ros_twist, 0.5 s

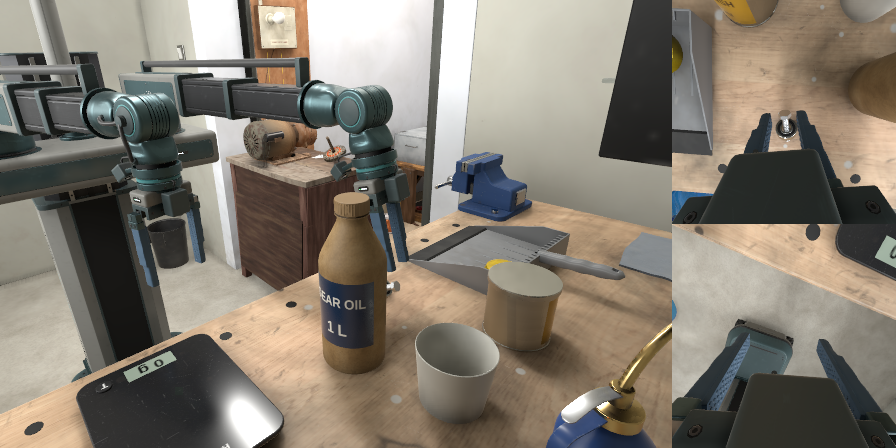R 604 -11 72, 1 0 -100, 27 -96 1, 80. L 845 253 80, 25 5 -97, 15 -99 -1, 29. Camera 1222 -193 386, -70 60 -39, 66 75 -3

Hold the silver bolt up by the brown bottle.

right_twist: {linear: {x: 0.000, y: -0.001, z: -0.095}, angular: {x: 0.00, y: 0.00, z: 0.00}}
right_gripper: {position: 0.080}
left_twist: {linear: {x: 0.000, y: -0.001, z: -0.094}, angular: {x: 0.00, y: 0.01, z: 0.00}}
left_gripper: {position: 0.029}
